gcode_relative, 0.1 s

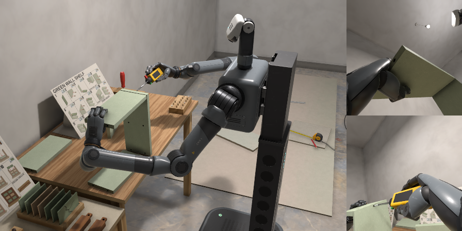R 519 -69 337, 19 95 -23, 79 0 62, 36, tips 17 23 123, 26 73 125, 6 78 124, -15 70 121. L 549 355 330, 29 -96 -2, 0 2 -100, 11, tips 17 -32 123, 25 -59 124, 6 -59 124, -14 -59 121. Base. Camera -268 1525 1092, 35 -80 -48, -92 -39 -1

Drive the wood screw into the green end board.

T1 G91 G1 X0.1 Y1.1 Z0.1 A0.0 B0.0 C0.0 S21.3
T2 G91 G1 X0.0 Y0.0 Z0.0 A0.0 B0.0 C0.0 S0.0
